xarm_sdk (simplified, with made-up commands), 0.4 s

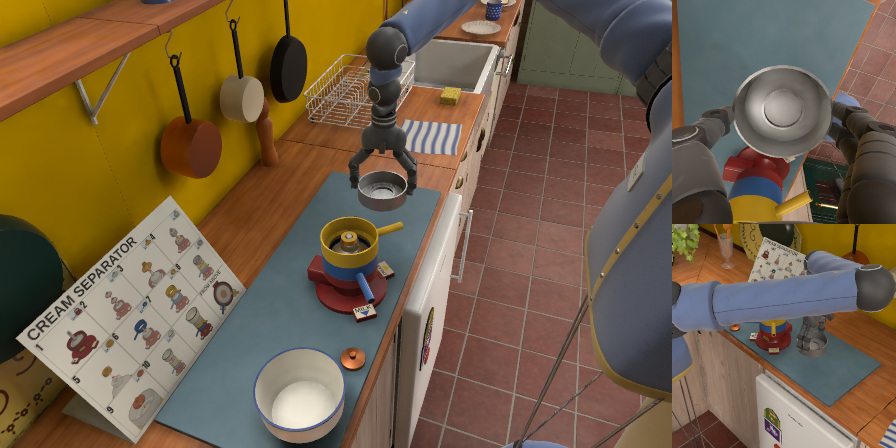R 631 -343 1068, 0 0 -100, -99 -15 0, 122, tips 0 -74 177, 15 70 178, -15 70 178. Base. Camera 383 686 1819, 27 -72 -64, -95 -31 -5
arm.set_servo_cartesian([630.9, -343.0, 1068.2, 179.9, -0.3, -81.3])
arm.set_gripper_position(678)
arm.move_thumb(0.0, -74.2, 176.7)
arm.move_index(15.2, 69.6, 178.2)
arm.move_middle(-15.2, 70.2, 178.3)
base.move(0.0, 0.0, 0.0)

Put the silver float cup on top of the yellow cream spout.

arm.set_servo_cartesian([635.8, -275.3, 1140.1, 179.5, -0.4, -81.3])
arm.set_gripper_position(595)
arm.move_thumb(0.0, -61.1, 178.1)
arm.move_index(15.2, 59.4, 179.2)
arm.move_middle(-15.2, 59.8, 179.4)
